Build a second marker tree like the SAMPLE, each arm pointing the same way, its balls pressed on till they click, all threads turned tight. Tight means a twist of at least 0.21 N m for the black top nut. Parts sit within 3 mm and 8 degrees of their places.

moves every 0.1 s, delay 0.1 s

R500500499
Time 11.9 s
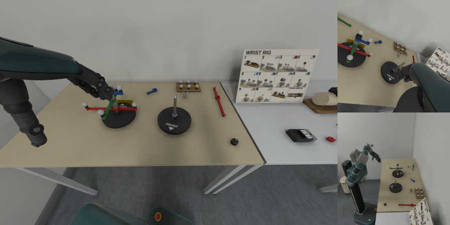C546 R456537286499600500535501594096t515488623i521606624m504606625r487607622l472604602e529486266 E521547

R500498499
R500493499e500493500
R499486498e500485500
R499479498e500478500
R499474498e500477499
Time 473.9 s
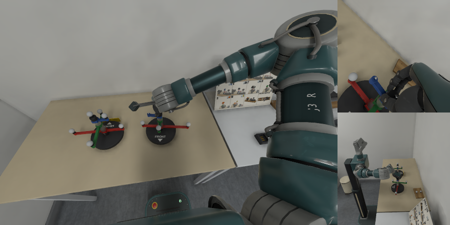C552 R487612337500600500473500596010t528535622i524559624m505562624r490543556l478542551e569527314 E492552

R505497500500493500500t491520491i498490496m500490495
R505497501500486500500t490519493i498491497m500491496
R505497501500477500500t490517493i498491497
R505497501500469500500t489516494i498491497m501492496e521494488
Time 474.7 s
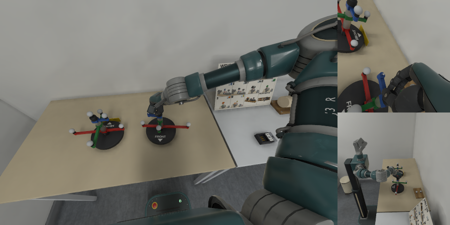C552 R487612337501600499427501568000t532547618i523560625m505560624r490543556l478542551e579528309 E492552

R505499501500487501500
R505499501500495500500
Rt486503499i499489496m501492496
hold
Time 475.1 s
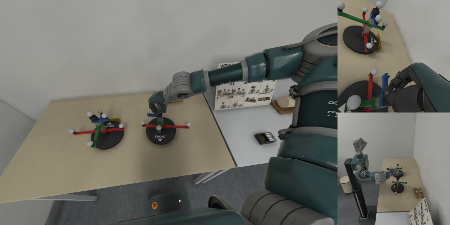C552 R487612337500600500414500550000t533550617i523558625m505558624r490543556l478542551e581530309 E492552

hold
R501499499t486499501i499492497m500495497r500500501
R496499497500500500500t487487505i500502499m500504500r500500503l501498502
R496499496t486472507i501514500m500515501r500498508l501498506
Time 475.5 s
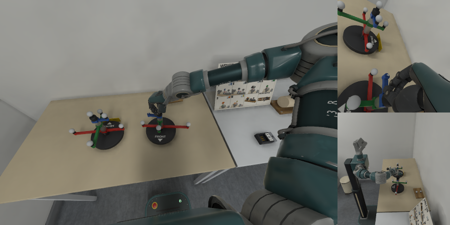C552 R486612337500600500414500550000t531549617i523557624m506558624r490542556l478541551e581530309 E492552

R498499497t487468507i500517501m500518502r500499506l500499505
R501499497499500500500t487465506i500515501l500499503
R504499497t485465504r500500502l500500502
R504501498t484474500r500500502
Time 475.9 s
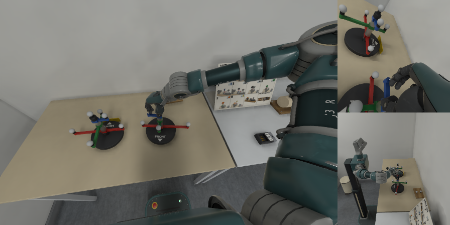C552 R484611336500600500413500549039t520521624i524574625m506576625r490541563l478539557e579529310 E492552

R500500498t495495500r500500502l501500502
R499500497t502507501
R499500498t504511501r500499501l500500502
R501500499t503508500l500500501
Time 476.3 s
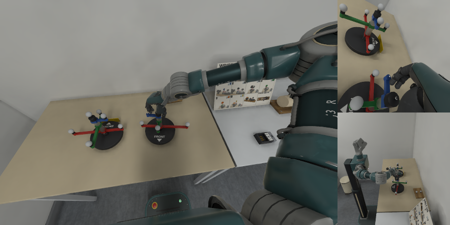C552 R484611336500600500413500550050t513512625i524576625m506577625r490541565l479539559e579529309 E492552

R502500500r500499501
R503500500
R502500501
R501500501
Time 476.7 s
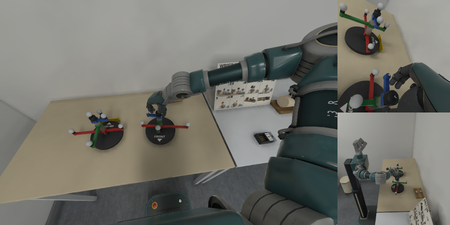C552 R486612336500600500413500550044t514517624i524576625m506577625r490540566l478539560e580530309 E492552

hold
R500500500
R500500499
hold
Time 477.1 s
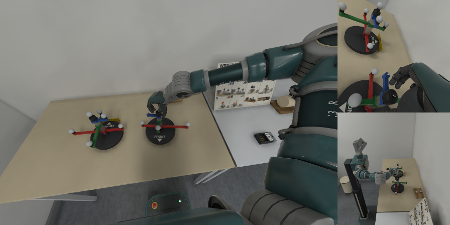C552 R486612337500600500413500550044t514517624i524576625m506577625r490540566l478539560e580530309 E492552

hold
hold
R499500499500502500500t501501500m500499500
R499500499500504500500t501507499i500497500m500496499r500500499l501500499
R499499498500505500500t500502500i500498500m500498500r500501500l501500500
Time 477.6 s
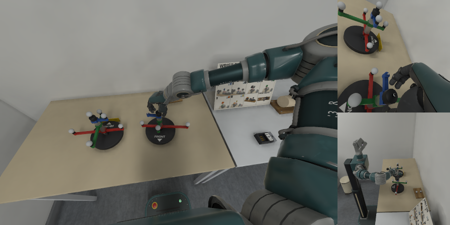C552 R486612337500600499414500551043t515518624i524576625m506576625r490540566l478539560e580530309 E492552

R499499498500507500500t500505500i500497500m500497500
R499500498500514500500t501513498i499493499m500493498r500500497l500500498
R499501498500524500500t500502500i500499500m500499500r500499500l499500500
R499500498500537500500t500496501i500502501r500500501l500500501e491520510
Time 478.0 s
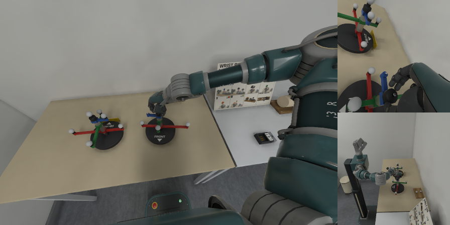C552 R486612337500600499423500563029t515526624i523570625m506570624r490540564l479539558e580531309 E492552

R498499499501548500500t500493501i501504501
R498499499501555500500
R499499499501557500500t500499500
R499499497501557500500e449502519
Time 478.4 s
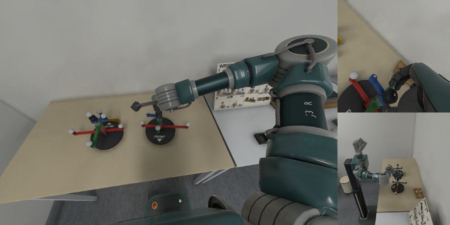C552 R487612337499600500478500598038t515520625i524573626m506573625r490540566l479539560e573537314 E492552

R500500497500555499500e448497515
R500500498500546499500
R500499498500535499500
R501500497500520499500
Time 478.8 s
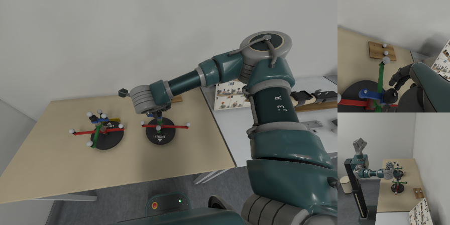C552 R487612337499600500545500589038t515520625i524574626m506573625r490540566l479539560e555537320 E492552

R500500498500508499500
hold
hold
Rt500504500i500496500m500497500
R498499500500499500500t500506500i500494500m500495500
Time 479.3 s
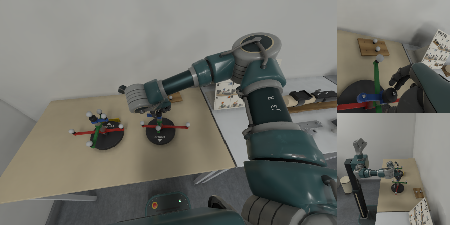C552 R487612336500600500556500583038t515520625i524574626m506573625r490540566l479539560e550538321 E492552

Ri500494500
R499499500500499500500t500505500i500494500m500495500
R499500500500499500500t500500499i500494500m500495500
R499500500500498500500t500499500i500494500m500495500
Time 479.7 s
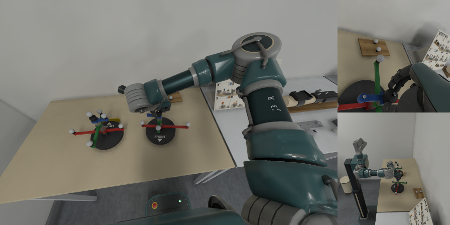C552 R487612337500600500555500584027t515525625i524567626m506567625r490540566l479539560e551538321 E492552

R499500499500495500500t500502500i500498500m501500500
R499499498500491500500t502517496i499494498m500496498r500500498l500500498
R499499498500487500500t503531490i498488495m500489495r500500497
R500499498501483500500t504538484i497482493m499484492r500500497l501500497
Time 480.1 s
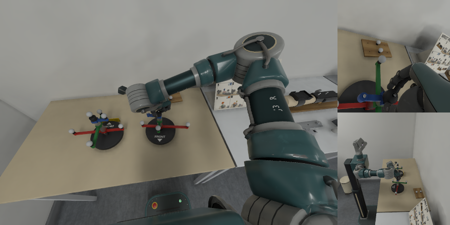C552 R487612337499600500549500587024t515525625i524564626m506565625r490540566l479539560e552538321 E492552

R501499499501481500500t502532487i497484494m499485493r500500497
R500499499500480500500t501533486i497483493r500500497l501501497
R500498499500480499500t499534485i497482493m500486493r500500497
R500498500501480499500r500500497l500500498e517494494
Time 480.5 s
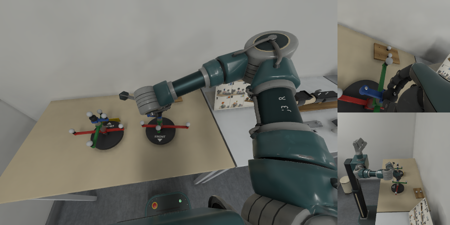C552 R487612337499600500527500596020t520528624i524564626m505563625r490540562l479539556e558537320 E492552

R499499500501482500500t496534486i497480493r500501497l500500498
R499498500500484500500
R498498499500490500500t493534485m500489494r500501497l500501498
R498498499500495500500t491534485m500489495l500501498
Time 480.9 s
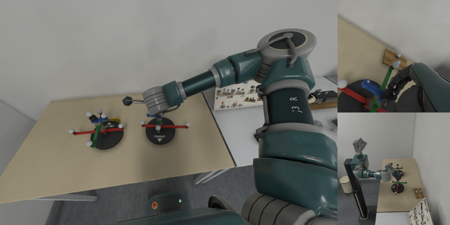C552 R488612337500600500503500600019t523529624i523565626m505561624r490541559l479540553e564535318 E492552

hold
Rt489534485i498479492r500501499l500501499
hold
Rt495517495i499489497m501495498
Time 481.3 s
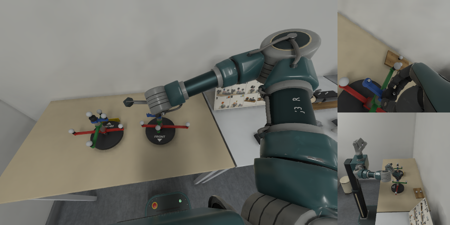C552 R487612337500600500499500600019t524529624i523565626m505561624r490542556l478541551e565535317 E492552

Rt501500500i499501500m500499500r500499500l500499500
Rt501499500i499502500m500501500
R498499499t500498500i499502500m500501499
Rt499499500i499502500m500502499
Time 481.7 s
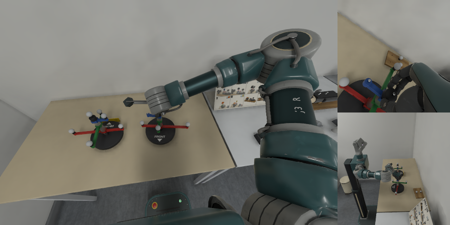C552 R487612337500600500499500600022t525527624i524566626m504562625r490541556l478541551e565535317 E492552

Rt499498499i499503500m500502499
Rt496493500i500507500m501509500r500499502l501500501
Rt494493500m501512501r500499506l501499505
Rt494495501m502509501r500499505
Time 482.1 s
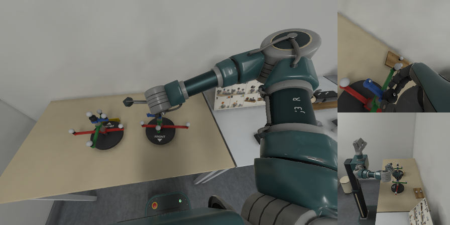C552 R487612337499600500498500600030t523524624i523570626m504566624r490541557l478541551e565535317 E492552

Rt495499500m501503500
Rm501500500r500500502l500500502
Rr500500502
Rt499500500r500500502l500500502
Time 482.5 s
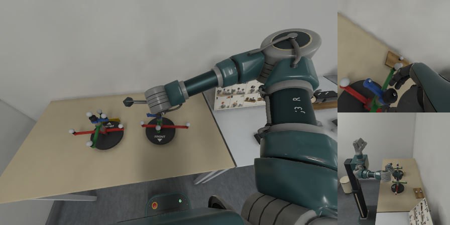C552 R487612337499600500498500600040t516519624i524574626m506575625r491540563l479540557e565535317 E492552

R498499499r500500502
Rl500500502
Rr500500502
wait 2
R499489498
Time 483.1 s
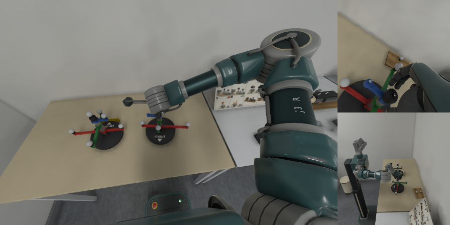C552 R487612337500600500498500600040t515519624i524574626m506575625r491540566l478540559e565535317 E492552

R499479501500501500500
R500473513500505500500
R501476528500511500500
R503485544500516500500
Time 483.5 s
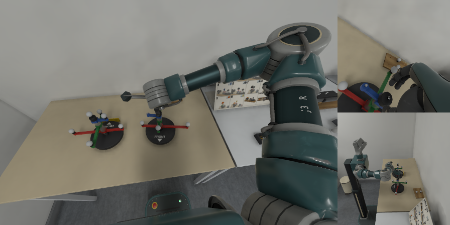C552 R487605339499600500501500600040t515519624i524574626m506575625r491540566l478540559e566532316 E492552

R505495554500519500500
R508502558500521499500
R511505558501522499500
R513507557501521500500
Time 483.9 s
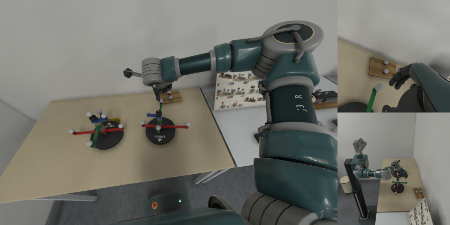C552 R489602359500600499525501597040t515519624i524574626m506575625r491540566l478540559e561532318 E492552

R516511556501520500500
R518516553501519500500
R518524550501519499500
R517533544501517500500
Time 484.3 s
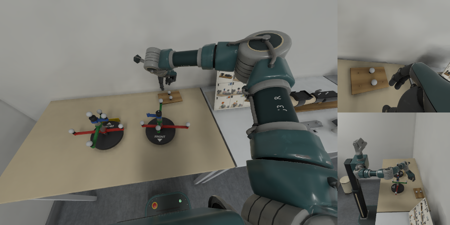C552 R496606382500600499551501586040t515519624i524574626m506575625r491540566l478540559e553538321 E492552

R515540537502514500500
R512544525502509500500
R507542514501505499500
R503535506501503500500
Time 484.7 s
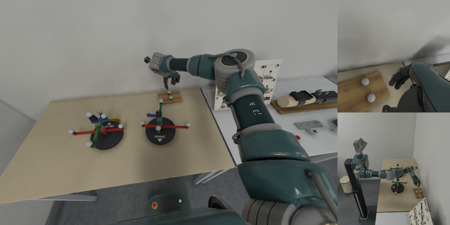C552 R503621397500600499567501574040t515519624i524574626m506575625r491540566l478540559e544550323 E492552

R500525502
R500513500
hold
hold
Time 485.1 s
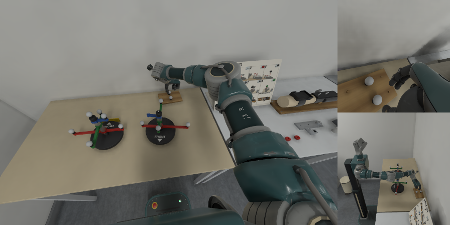C552 R504633399500600500569500572040t515519624i524574626m506575625r491540566l478540559e540557323 E492552

hold
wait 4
R499506499
R498514499
R498523499
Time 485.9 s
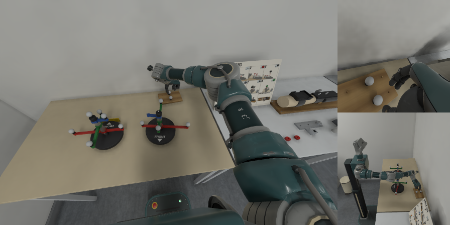C552 R504634400500600500569500572040t515519624i524574626m506575625r491540566l478540559e540557323 E492552

R498526500
R499525499500500499500
R498521498
R499515498
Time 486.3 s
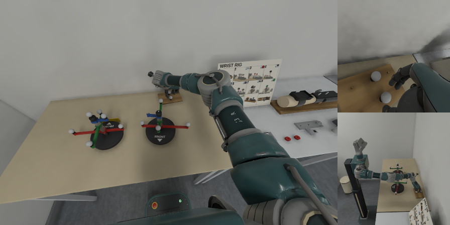C552 R504644400501600500569500572040t515519624i524574626m506575625r491540566l478540559e536564322 E492552

R499509499
R500504499
hold
hold
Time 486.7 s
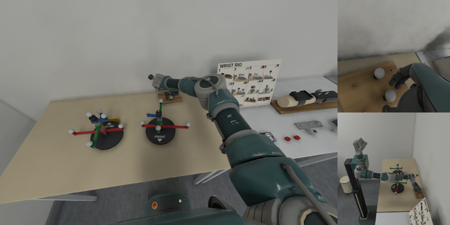C552 R503648400501600500569500572040t515519624i524574626m506575625r491540566l478540559e534567322 E492552

hold
Rt500505500i500494499m500496500
hold
Ri500494500m500495500
Rt500504500i500496500m500496500
Rt499504500i500496500m500496500
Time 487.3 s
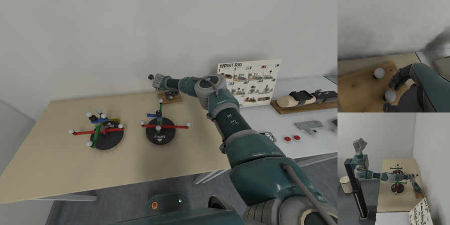C552 R503648400501600500569500572031t516524624i524568625m506571625r491540566l478540559e535567322 E492552

Rt499504500i500495500m500496500
Rt500504500i500496500m500496500
Rt500504500i500496500m500496500
Rt500502500i500499500m500495500
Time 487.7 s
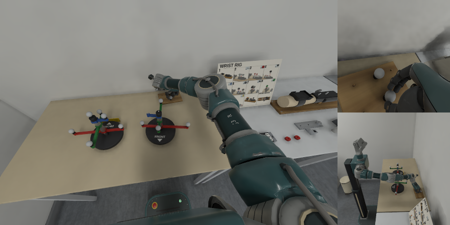C552 R503648400501600500569500572021t515528624i524563625m506565625r491540566l478540559e535567322 E492552

R499500498t500499500m500495500
Rt501506498i499497499m500498499
R499500498t502517495i499492498m500495497r500501498l501500498
Rt502523493i499490497m499493496r500500497
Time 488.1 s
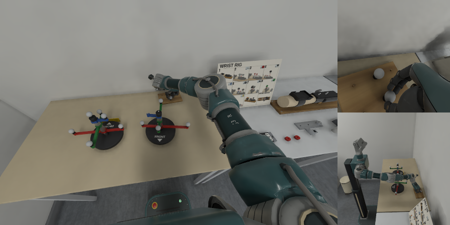C552 R503648400501600500569500572019t515528625i524562625m506562626r491540566l478540559e534567322 E492552

Rt502520494l501500497
Rt502520494i498490497m500491497r500500497
Ri498489496m500491496r500500497l500500498
Rt502520493l500500498
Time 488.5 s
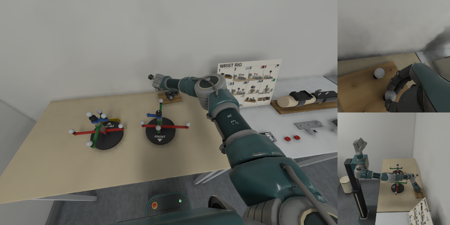C552 R503648400501600500569500572016t515531624i524562625m506563625r491540563l479540556e535567322 E492552

Rt502521493m499490496r499500497l500500498
Rl500501498
R499498498t502522492i497489496r500501497l500501498
R499488498t502523492i497488496r500501498l500501498
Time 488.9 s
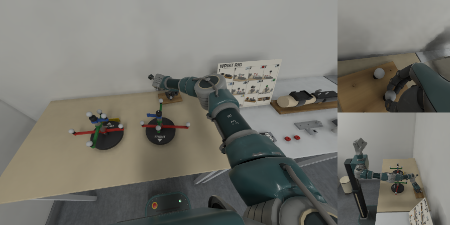C552 R503648400501600500569500572016t515531624i524561625m506562625r490540559l479540554e535567322 E492552

R499474498l500501498
R497458495t503524491m500489495r500501499
R494448491500499500500i498487495
R488442484500497500500t503526490i498486495m500488495r500501499
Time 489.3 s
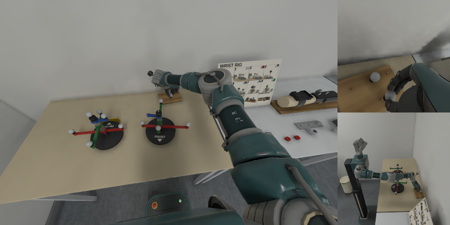C552 R503639399501600500569500572016t515531624i523562625m505562625r490541557l478541552e538561323 E492552

R482441476500496500500i498485495r499501499
R476447465500495500500
R472454458499494500500r500502499e506465496
R469464450499492500500e503470496
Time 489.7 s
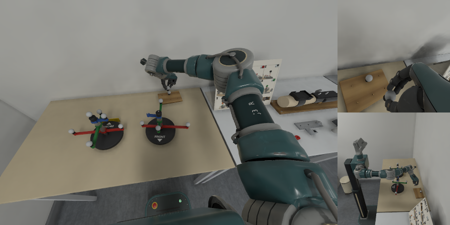C552 R497617391500600501566499575015t515531624i524561625m506562625r490542556l478542551e544546323 E492552

R468471446499491500500
R470478441499491500500
R472481439499491500500
R474484437499491500500
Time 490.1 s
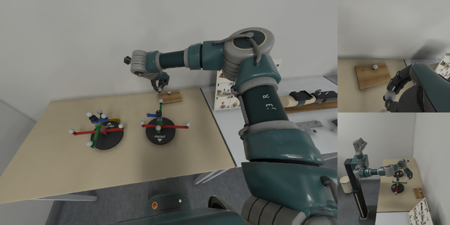C552 R485604371500600501557500582015t515531624i524561625m506562625r490543556l478542551e546535321 E492552

R477487437499491500500
R481493440499491500500
R486500447499492500500
R491509462499494500500
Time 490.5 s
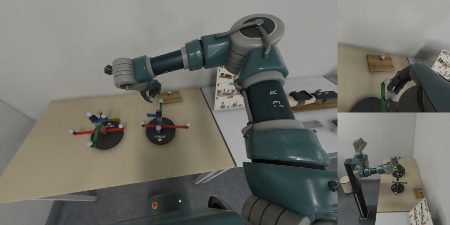C552 R476598347500600501546499589015t515531624i524561625m506562625r490543556l478542551e544529320 E492552

R495514478
R497511490499499500500
hold
R499500498
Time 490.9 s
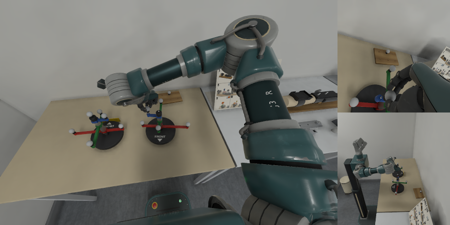C552 R474602336500600500541500591015t515531624i524561625m506562625r490543556l478542551e542531320 E492552

hold
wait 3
R499501499
hold
R499500499
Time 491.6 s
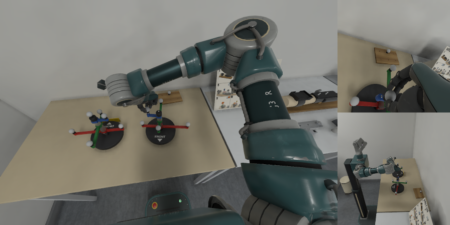C552 R474603336499600500541501591015t515531624i524561625m506562625r490543556l478542551e542531320 E492552

hold
hold
R498504501502499500500
R497508504503499501500
R497509503
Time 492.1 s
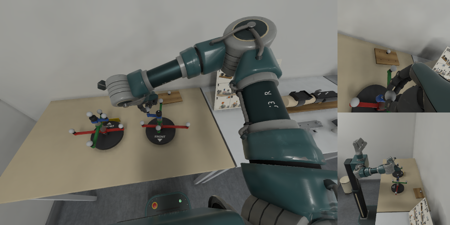C552 R474604337499600501540499592015t515531624i524561625m506562625r490543556l478542551e542531320 E492552

R498506501
hold
hold
hold
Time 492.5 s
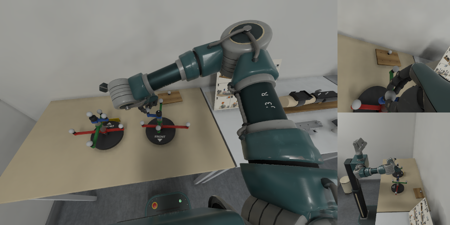C552 R473606338499600502540499592015t515531624i524561625m506562625r490543556l478542551e541533321 E492552

hold
R499500498
R500501498
R500503498
R500504499
R499504499
R499503499
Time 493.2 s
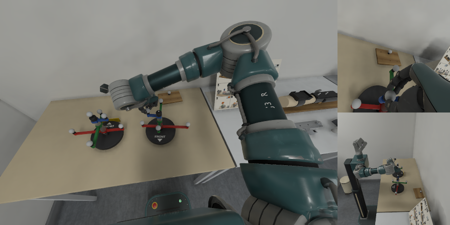C552 R473607338499600502540499592015t515531624i524561625m506562625r490543556l478542551e541533321 E492552

R499503499
Ri497485494
hold
R499500498
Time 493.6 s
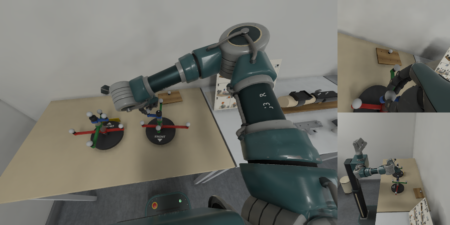C552 R473608338499600502540499592015t515531624i524561625m506562625r490543556l478542551e541534321 E492552

hold
hold
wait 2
R499502499
R499504499
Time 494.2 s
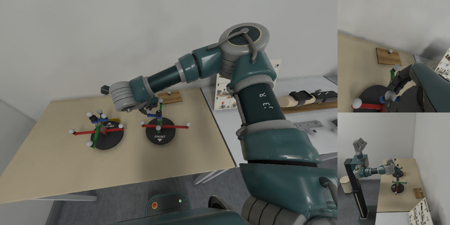C552 R473608338499600502540499592015t514531624i523561625m506562625r490543556l478542551e541534321 E492552

R499506499
R499508499
R499510499
R500512499
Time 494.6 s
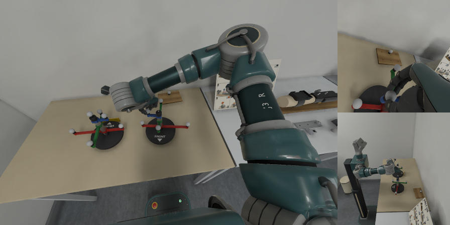C552 R473609338498600503540498592015t514531624i523561625m506562625r490543556l478542551e541534322 E492552

R499500500500500500500t504527489i498487495
R499500499
hold
hold
